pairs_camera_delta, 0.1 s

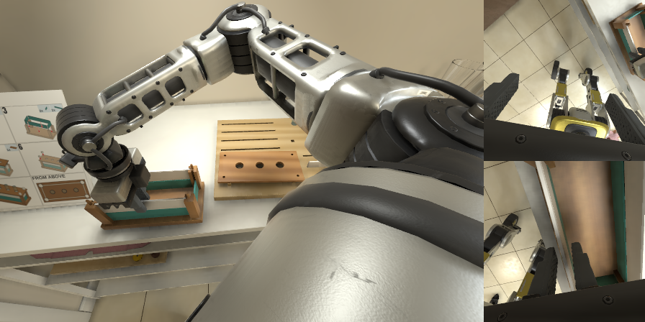R -228 94 435, 1 67 74, -8 -74 67, 20. L -358 50 62, 0 67 75, 65 -56 51, 110. Base. Head -49 48. Camera 1334, 0 -67 -74

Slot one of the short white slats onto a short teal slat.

R: position x=+1 y=-3 z=-2 rotation rx=+0.0 ry=-0.1 rz=+0.1
